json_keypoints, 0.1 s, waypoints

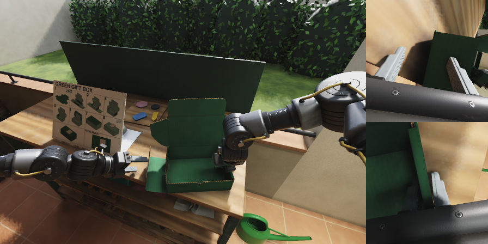R 555 -152 883, 38 -7 -92, 12 -99 13, 17. L 520 206 911, 49 -63 -60, 7 -66 74, 70. Base. Head 3 39. Camera 131 7 1456, 78 4 -63, 5 -100 0
{"right": {"points": [509.1, -143.0, 993.8, 553.0, -133.3, 881.0, 557.3, -169.9, 885.7]}, "left": {"points": [461.3, 280.8, 983.7, 523.5, 176.0, 944.5, 517.1, 235.5, 877.7]}, "base": [0.0, 0.0, 0.000], "head": [0.050, 0.680]}

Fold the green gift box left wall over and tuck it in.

{"right": {"points": [508.4, -147.1, 974.8, 558.5, -138.1, 864.7, 562.4, -173.7, 869.4]}, "left": {"points": [468.4, 246.2, 983.0, 530.6, 142.5, 940.6, 523.9, 203.9, 875.5]}, "base": [0.2, 0.0, 0.001], "head": [0.033, 0.680]}
